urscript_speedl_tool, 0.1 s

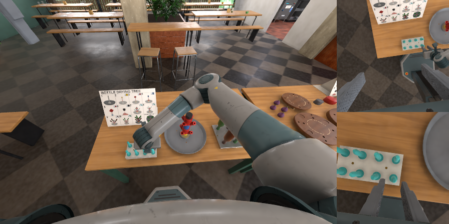R -105 676 269, -2 98 21, 100 1 7, 36. L -384 88 289, 0 100 0, 100 0 7, 128. Base. Camera 811, 0 77 64, 100 0 0

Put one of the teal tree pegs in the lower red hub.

speedl(in_tool([0.000, 0.000, 0.040, 0.00, 0.00, 0.00]), a=5) # right
rq_move(183) # right
speedl(in_tool([0.000, 0.000, 0.000, 0.00, 0.00, 0.00]), a=5) # left
rq_move(0) # left
set_base([0.000, 0.000, 0.00])
